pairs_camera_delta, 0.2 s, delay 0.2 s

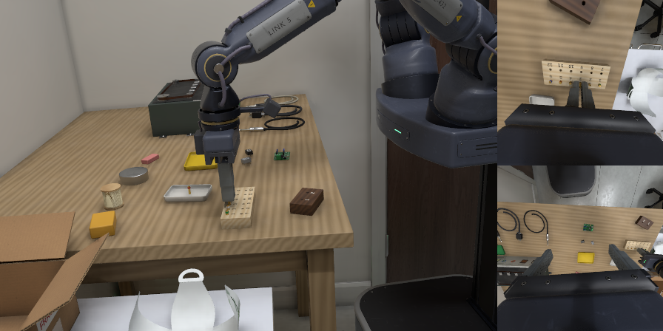R 63 -312 1117, 9 93 35, 10 34 -94, 110. L -35 47 907, 9 93 34, -7 35 -93, 4. Camera 397, -9 -93 -35

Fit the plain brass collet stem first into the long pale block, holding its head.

R: position x=+0 y=+0 z=+0 rotation rx=-0.1 ry=+0.0 rz=+0.0 | L: position x=+1 y=+4 z=+2 rotation rx=+0.1 ry=+0.1 rz=-0.1 grip=-4
